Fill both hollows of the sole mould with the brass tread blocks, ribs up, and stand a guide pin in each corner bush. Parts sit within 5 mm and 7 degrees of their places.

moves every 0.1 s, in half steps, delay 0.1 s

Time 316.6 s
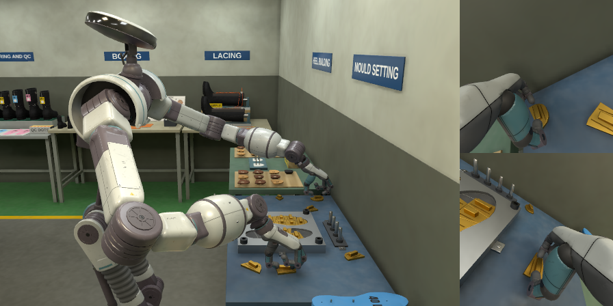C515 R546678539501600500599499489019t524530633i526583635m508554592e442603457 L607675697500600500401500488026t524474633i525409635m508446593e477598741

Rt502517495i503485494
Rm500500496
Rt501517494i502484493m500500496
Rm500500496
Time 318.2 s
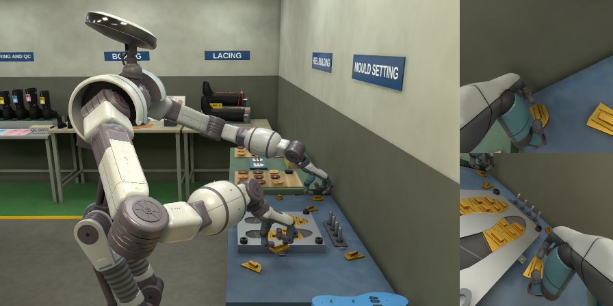C515 R541665563505600501593495536017t524532634i526582635m509556578e448599458 L607676697499600500401499488026t524474633i525409635m508446593e477598741

R475486634507422495500e560498532
R475496634508422497500e571498539
R475500634508422497500e583498549
R478496635509422497500e592492561
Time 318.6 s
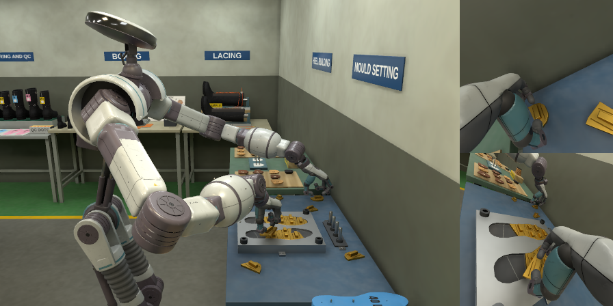C515 R535663591506600507559491580017t524532634i526582635m509556578e463599466 L607675697500600500401500488026t524474633i525409635m508446593e477598741

R477498631508422499500e596494572
R479502620509430501500e589502579
R482508604507440502500e575510580
R489510570507460502500e549514559
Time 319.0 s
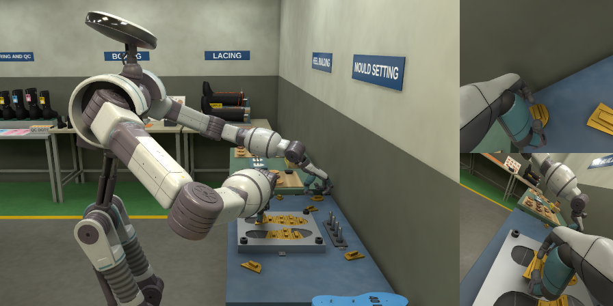C515 R530664616501599514513486598017t524532634i526582635m509556578e481599482 L607676697499600500401499488026t524474633i525409635m508446593e477598741

R494506538504478501500
R496508512
hold
hold
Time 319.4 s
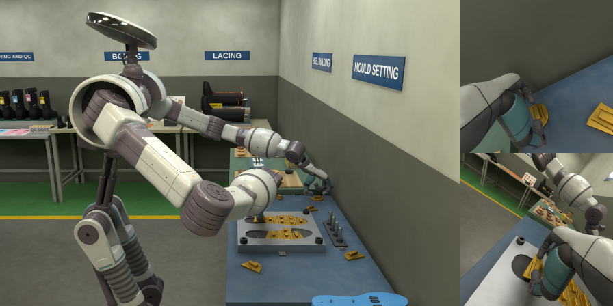C515 R530665621499599515503485599017t524532634i526582635m509556578e484600486 L607675697500600500401500488026t524474633i525409635m508446593e477598741

hold
hold
hold
R500500500501500502500
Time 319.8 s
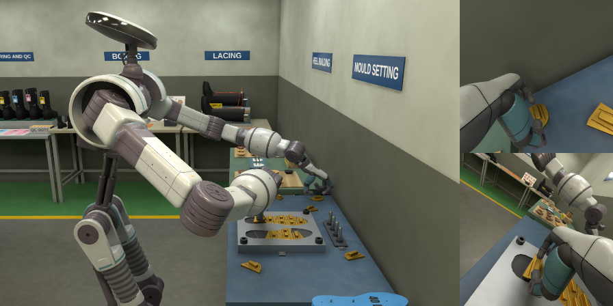C515 R530665622499599515504485599017t524532634i526582635m509556578e484600486 L607675697500600500401500488026t524474633i525409635m508446593e477598741

R500504500500498506500
R501508502502498512500
R501510502502498512500
R500510500
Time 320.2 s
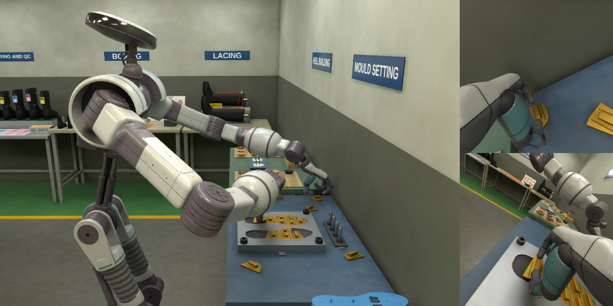C515 R529667622492598516503484599017t524532634i526582635m509556578e484602488 L607675697500600500401500488026t524474633i525409635m508446593e477598741

R500508500
R500510500
R498512501
R500512500
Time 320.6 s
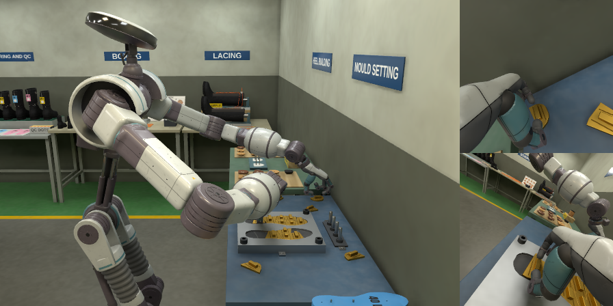C515 R529669622492598516503484599017t524533634i526583636m509556578e484603489 L607675697500600500401500488026t524474633i525409635m508446593e477598741

R501512497
R506510494
R508510493
R510510492
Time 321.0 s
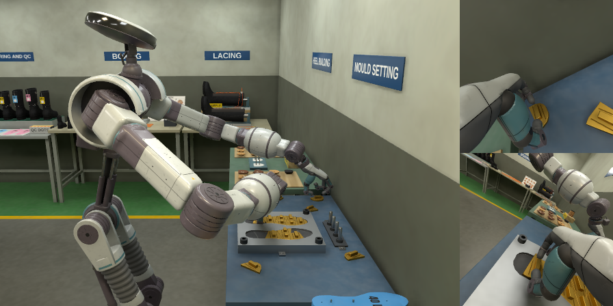C515 R530669621492598516503484599017t525533633i525583636m509556578e484603489 L607675697500600500401500488026t524474633i525409635m508446593e477598741

R506510494496500499500
R505512496491500499500
R504512499487502500500
R502500499500500500500 L502502499
